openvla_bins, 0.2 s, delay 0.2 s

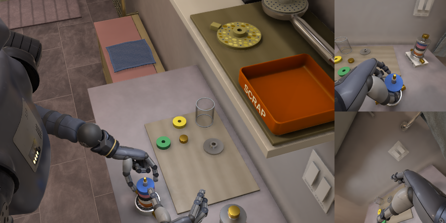R 22 190 921, 0 -61 79, 100 8 6, 96, tips 15 -12 123, 21 106 124, 4 106 125, -13 107 122, -28 104 102. L -70 216 1218, 31 94 16, -88 34 -31, 37, tips 15 -12 124, 15 -83 125, 6 -45 63, -10 -43 56, -22 -42 51. Camera 1140, -2 -70 -72

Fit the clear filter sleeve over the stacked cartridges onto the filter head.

128 128 128 128 128 128 255 128 128 128 128 128 128 128 128 128 128 128 128 128 128 128 126 106 138 127 121 119 159 128 129 128 128 127 128 128 128 130 128 128 129 128 129 130
